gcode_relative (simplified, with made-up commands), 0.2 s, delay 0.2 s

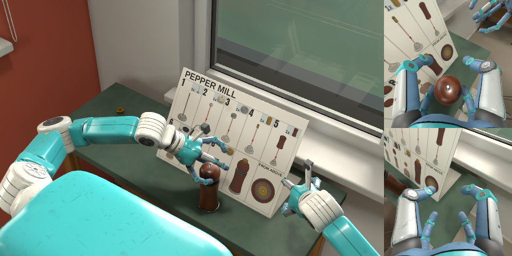R 488 -182 162, 63 43 -64, 3 -84 -54, 66, tips 0 -40 123, 40 0 123, 0 39 123, -39 0 123. L 458 41 170, 45 -66 -61, -35 -75 56, 77, tips 0 45 123, 45 0 123, 0 -45 123, -45 0 123. Camera -353 -406 1121, 63 41 -66, 54 -84 0

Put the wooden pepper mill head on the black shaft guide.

T1 G91 G1 X0.0 Y0.0 Z0.0 A0.0 B0.0 C0.0 S65.9
T2 G91 G1 X0.0 Y0.0 Z0.0 A0.0 B0.0 C0.0 S103.1
T2 M100 (thumb) 0.0 1.2 0.0
T2 M100 (index) 1.1 0.0 0.0
T2 M100 (middle) 0.0 -7.4 0.4
T2 M100 (ring) -7.0 0.0 0.1
